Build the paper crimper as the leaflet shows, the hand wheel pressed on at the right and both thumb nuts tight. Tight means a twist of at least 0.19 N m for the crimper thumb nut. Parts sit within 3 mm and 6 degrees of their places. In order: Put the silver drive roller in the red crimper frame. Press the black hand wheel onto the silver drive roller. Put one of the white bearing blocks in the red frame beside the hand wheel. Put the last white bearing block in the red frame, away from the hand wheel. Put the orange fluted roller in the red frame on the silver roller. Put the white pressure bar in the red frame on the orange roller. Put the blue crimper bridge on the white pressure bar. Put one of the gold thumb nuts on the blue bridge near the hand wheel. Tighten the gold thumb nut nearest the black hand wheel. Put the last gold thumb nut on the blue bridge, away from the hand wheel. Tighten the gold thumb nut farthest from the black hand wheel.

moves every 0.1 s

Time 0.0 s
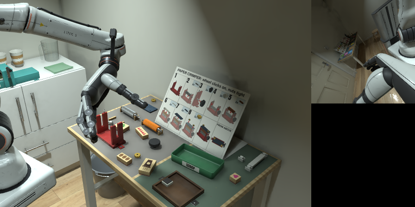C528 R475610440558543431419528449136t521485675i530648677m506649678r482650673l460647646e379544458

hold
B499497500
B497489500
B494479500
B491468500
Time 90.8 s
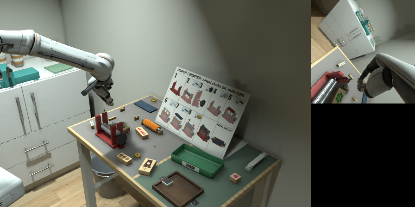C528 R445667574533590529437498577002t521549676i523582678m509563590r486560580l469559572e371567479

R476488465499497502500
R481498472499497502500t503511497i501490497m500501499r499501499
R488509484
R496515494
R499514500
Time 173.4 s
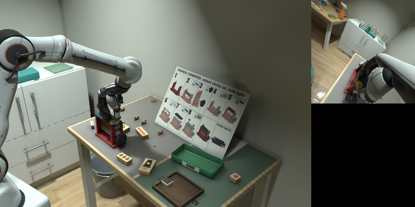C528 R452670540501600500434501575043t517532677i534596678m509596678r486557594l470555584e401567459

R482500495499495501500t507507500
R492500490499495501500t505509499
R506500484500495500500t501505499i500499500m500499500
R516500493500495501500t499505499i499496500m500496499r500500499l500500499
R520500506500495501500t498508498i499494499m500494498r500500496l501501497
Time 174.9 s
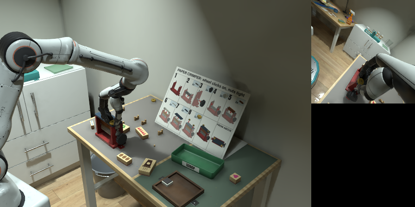C528 R455671538500600501426499567023t522544676i533588677m509588677r486557592l470556583e406569462

Rt502520494i499491498m499492497r500500496l501501496
Rt503530489i498487495m499489495r500500496l501501496
R498499500500504500500r500500496
R498499500500512500500t503531489i497486495m500487495r500501496l500501497
R498499500500517500500r500501496l500501497
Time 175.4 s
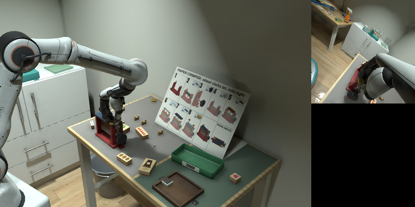C528 R455671537500600500429499570016t521547675i533585677m508585676r486557586l470557578e404568460

R498499500500518500500r500501496l500501497
R499500500501518500500t505531488r500501496l500501497
R499500500501518499500
R499500500500519499500r499502498l500501498
R499500500500519500500
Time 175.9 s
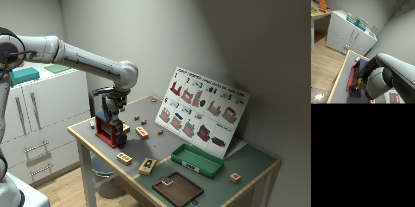C528 R455671537500600500459500591015t519548675i533584676m509585676r486559581l469559573e397564454

R499500500501519500500
R499500500501518499500t508530489r500502499
R499500501501518499500
R499500501501519499500
R499501500500519499500
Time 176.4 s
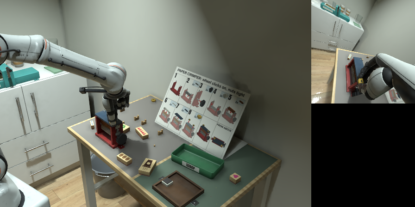C528 R455670537500600501489499599014t518548675i533584676m509585676r486561579l469559572e388561449

R499502500500518499500t509530489
R499504500500514500500t505522492i499492498m499490496
R499505500500507500500
Rt504518493i499493498m499490495
Rt505519492m500490495
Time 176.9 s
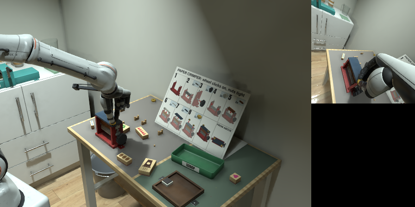C528 R455669538501600501512499599002t520557673i532579675m509583676r486561579l469559572e383560446

hold
Rt504517493i499495498m500491496r500499501l501499501
Rt503504499i500502500m500498498r500499502l501499502
Rt501490503i501509502m500506501r500499507l501498506
Rt501485504i501512503m500508502r500498508l501498507
Rt501482504i501513503m500508502
Rt502480504i501506501l500499502
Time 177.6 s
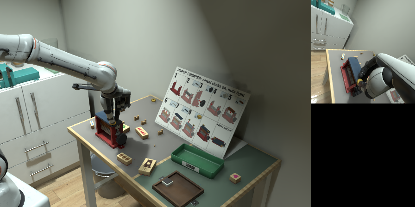C528 R455669538501600501512499599014t520554673i533590678m509590678r486558588l470557580e383560446

Rt502479505i500501500m500501500r500500503l500500502
Rt502478505l500500502
Rt502477505r500500503l500500502
Rt502478504i500499500r500500503l500500502
Rt500502500r500499502
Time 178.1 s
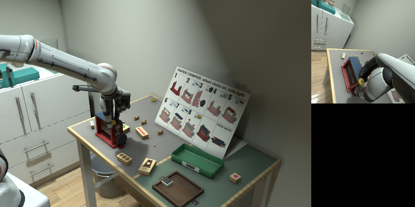C528 R454671538501600501512499599040t523530678i533591678m509591678r486558592l469556583e383560446

Rt499510499r500499502l501500502
R500500499t499512498l501499501
Rt499510499i500496500m500496500l501499501
hold
Rt500504500i500495500m500496500
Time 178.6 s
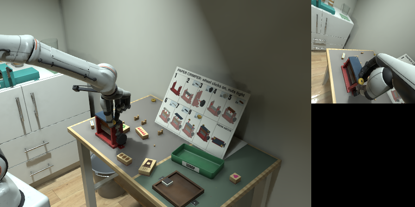C528 R455671538501600501512499599023t521543677i534588678m509588678r486557594l470555585e383560446

Rt500500499i500495500m500496500
Rt500499500i500495500m500496500
Ri500498500m500499500
R500500499500504500500t501513497i499495498m500495498r500500498l500500498
R500500499500512500500t502527492i498489496m499490495r500500496l500500496
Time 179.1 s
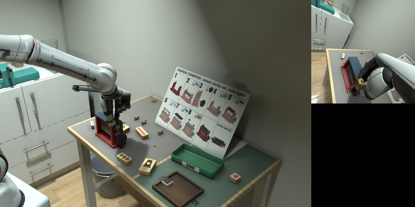C528 R455671538501600501513499599021t521543677i534584678m509586678r486557594l470555585e383560446

R499500499500517500500t504536486i497484493m499484492r500500496l501501496
R499500499500518499500t504534487i497484494r500500496l501501496
R500500499500518499500t506534487i497484494m500483492r500500496l501501496
R500499499500518499500r500500496
R501499500499517500500m499482492r499501496l500501497
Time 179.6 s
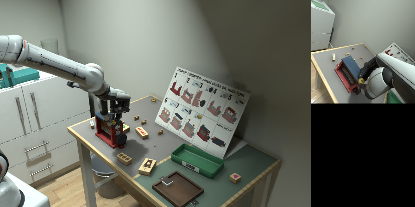C528 R454671538501600501546499589015t518548676i535582677m509585677r486557587l470557578e377559442

R500499500499516500500r499501496l500501497
R500499499500515499500
R500499499500515499500t511533488r500501496l500501497
R500499499500515500500
R500500499500515500500
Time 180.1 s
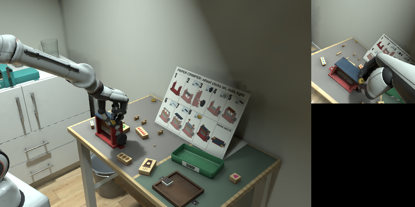C528 R454671538501600501567499574014t516548675i535582677m508585677r486558582l469558574e375559440

R500500500500516500500t512532488i496485494r499502499l500501499
R500499499499517500500
R500499499499519500500t514532488r500502499
R501499499500516499500
hold
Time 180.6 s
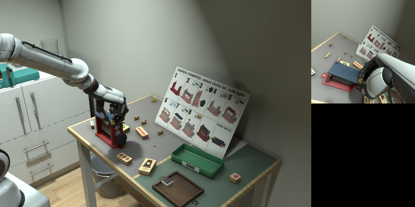C528 R454671538501600501587498549014t517548675i535582677m508585678r486560580l469560572e375559441

hold
R501500499499501500500t514533487i496484494r499501499
hold
hold
Rt509519495i497491497m500490496
Rt501502500i500499500m500499500
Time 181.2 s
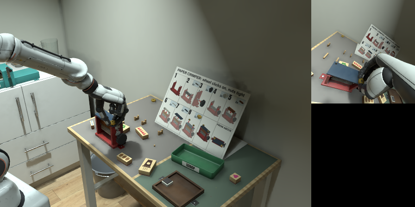C528 R454671538502600501588498548015t517547676i535582677m509585678r485561579l469560572e375559442

Rt500499500i500501500m500501500
R500500499t500499500i500502500m500501500
Rt501499499i500502499m500502499
Rt501498500i500502500m500502500
Rt502496500i499506500m500505500r500499502l500499502
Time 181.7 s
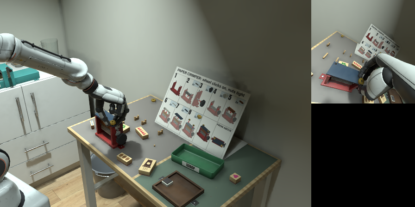C528 R454671538502600500588498547021t517544676i535585677m509588677r485561579l469560572e375559442

Rt503497501i499507501m500503501r501497509l501497507
Rt503498501i499507501m500502500r500498506l501498505
Rr500496506l501498508
R500499499t502500500i499502501r500497505l501499506
R500497499l501499506
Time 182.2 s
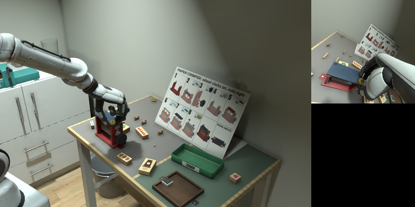C528 R454671538502600500588498547029t520541677i534592678m509591678r486556589l469556582e375559442

R500496499500498500500r500500503l501500502
R500497500500493500500i500499499r500501502l500500501
R500499500500489500500i500498499r500501502
R500500499500485501500r500501502
R500499499500483501500
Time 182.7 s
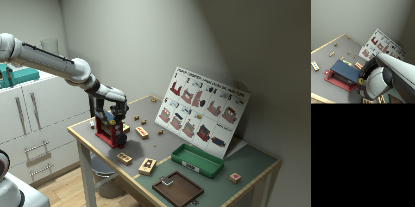C528 R454670538501600500580499560028t521541677i533591678m509591678r486556593l469556584e374559440

R501499499501484500500
R501499499501485500500
R500499499501486500500
R500499499501486500500
R500500499501486501500
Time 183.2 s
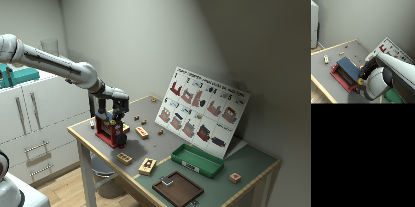C528 R454670538502600501557498582028t521541677i533591678m509591678r486557594l469556584e375559440

R500500499500485501500
R500499499500484500500
R500499499501482500500
R500499499501482501500
R501499500500482501500
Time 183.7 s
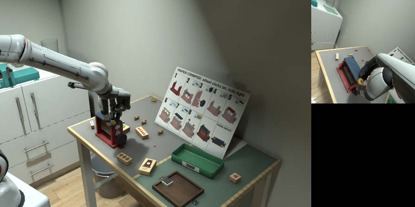C528 R454670538502600501528499596028t521541677i533591678m509591678r486557594l469556584e379559443

R500500500500481501500
R500500499500481501500
R500500499500481501500
R500500499500482501500
R500500499500482501500
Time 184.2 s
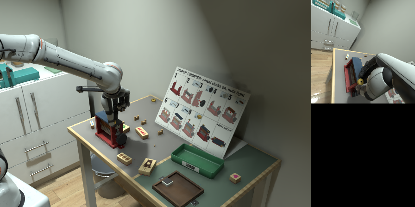C528 R454670538501600501496499600028t521541677i533591678m509591678r486557594l469556584e386561448

R500500499500484501500
R500500499500488501500
R500501499500493501500
R500503499
hold
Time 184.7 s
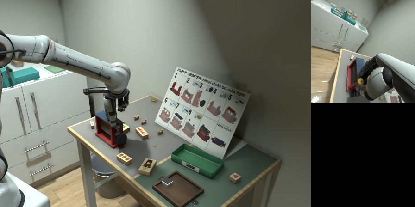C528 R455671538500600501477499597028t521541677i533591678m509591678r486557594l469556584e392562451

R499501499
Rt500502500i501499500m500498500
Rt500505500i501496500m500495500
hold
Rt500499500i500496500m500495500
Rt500499500i500496500m500495500
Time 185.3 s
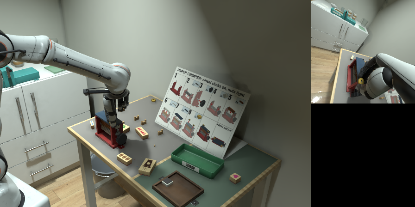C528 R455671537500600501478499597021t521544677i534587678m509586678r486557594l469556584e392562451

Ri500496500m501500500
R500500499500501500500i500496500m500501500
R500500499500507500500i499495500
R500500499500514500500t500507498i499498499m499496499
R499500499500517499500t502521494i498493497m499490496r500501497l501500497
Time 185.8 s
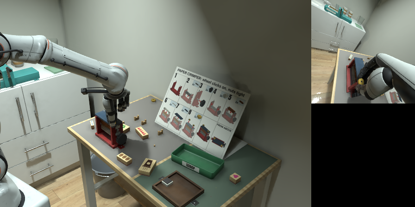C528 R454671538500600501488499599020t521543677i534583678m509586678r486557594l469556584e389561450

R500500499500518499500t504533488i497487494m499484493r500500496l501501496
R500499499500518499500t505536487i497484494m499483492r500500496
R501499499500518499500t505529491i497488496m500485494r500500496l501501496
R501499499500518499500t505526491i497489496m500486494r500500496
R501499499500518499500t506530489i497487495m500484493r500501496l501501497
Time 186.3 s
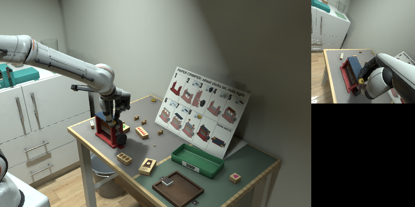C528 R454671538500600501518499598015t519547676i534582677m509585678r486557588l470557579e381560445

R501500499499519499500t507531488i497486494m499483492r500501496l500501497
R500500499499519500500t508532488i497484494m499482492r500501496l500501497
R500500499500517500500t510532488i496485494r499501496l500501497
R500500499500517499500r499501497l500501497
R500500499499516499500t513532488r499502498
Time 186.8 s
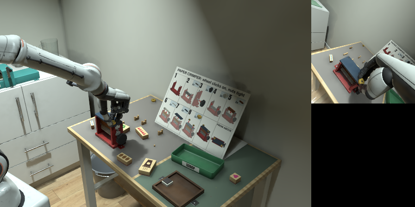C528 R454671538500600501550499587014t515547675i534581677m509585678r486558582l470559574e376559441

R500500499499516500500
R501500498500514500500t516532488m498480491r500502499l500500499
R501500498
Rt519533488i497487495m498480490r500502499
hold
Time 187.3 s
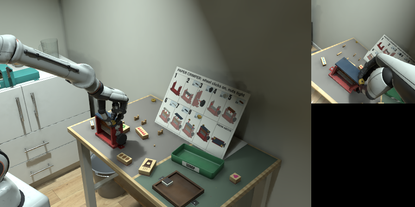C528 R454671538502600501566498575014t513548675i534580677m508585678r486561580l469559572e375559440

hold
Rt518533487i496486494m500481491
Rt516529490i496487495m500483492
Rt508514497i498494498m500492497
Rt499500500i500499500m499500500
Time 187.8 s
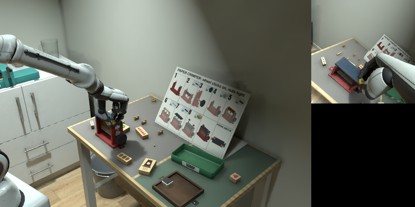C528 R454671538501600501566498575014t514547676i534581677m508585678r486561580l469559572e375559440

Rt500499500i500501500m499501500
Rt501499500i500502500m500501500
Rt501498500i500502500m500502500
R500500499500501500500t501497500i500503500m500504500
R500500499t504492500i500510500m500509500r500497504l501498505
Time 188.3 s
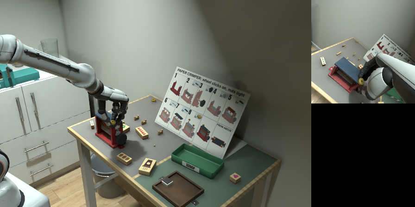C528 R454671538501600501567498575021t514544676i535585678m508588678r486561580l469559572e375559440

Rt505495501i500512500m501509500r500498504
Rt505497501i499511500m502508500r500497509l501497508
R500499499t503500501i499503501r500500506l500499505
R500490499t502500500i499499501r500499504l500500504
R499477499500499500500i500497500m500499500r500500503l501500502
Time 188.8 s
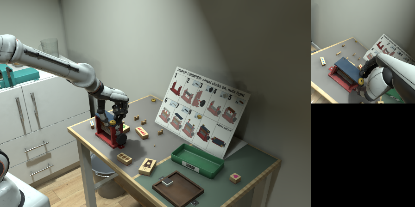C528 R454670538501600501567499574037t520539677i534597678m509598678r486558589l469556581e374559440

R499470500t501500500m500496500r500500503l501500502
R499472500500499500500r500500503l501500502
R499482499r500500502l500500502
R500492499r500499502
hold
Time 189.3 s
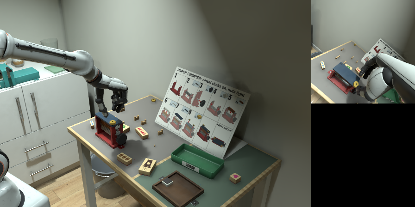C528 R454658538502600501566498575034t521538677i534594678m509595678r486558593l469556584e371559436

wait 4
R500500500
hold
R500500499
R500500499
hold
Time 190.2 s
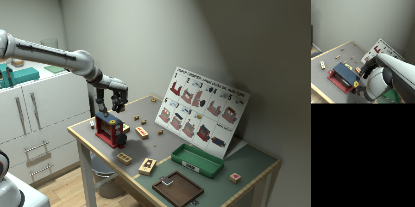C528 R454658538501600501566498575034t521538677i534594678m509595678r486557593l469556584e371559436

B501502500
B507507500
B517516500
B528525500
B536533500
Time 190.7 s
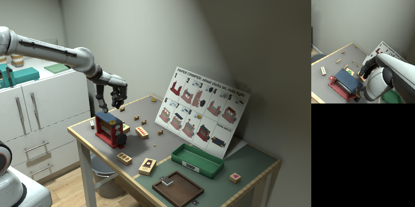C528 R452658549501600502566498575034t521538677i534594678m509595678r486557593l469556584e369559445

B542537500
B544539500
B542539500
B538536500
B533530500
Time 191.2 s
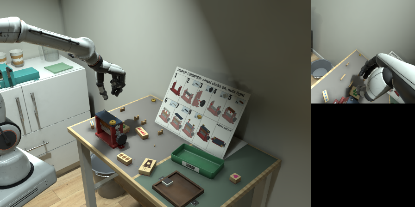C528 R448658577501600501566498575034t521538677i534594678m509595678r486557593l469556584e365559475

B524521500
B514512500
hold
hold
hold
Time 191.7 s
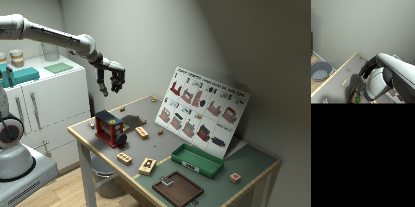C528 R447658586502600501566498575034t521538677i534594678m509595678r486557593l469556584e364559484

hold
hold
hold
R506503507500504500500t500498500i500502500m500502500
R513507516500509500500
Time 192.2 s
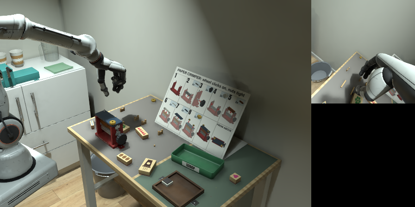C528 R449659588501600501569499572036t521538677i534595678m509596678r486557593l469556584e365559486

R520511524500513500500
R524512528500516500500
R526514531500518500500
R527514532500518499500
R527514532500518498500
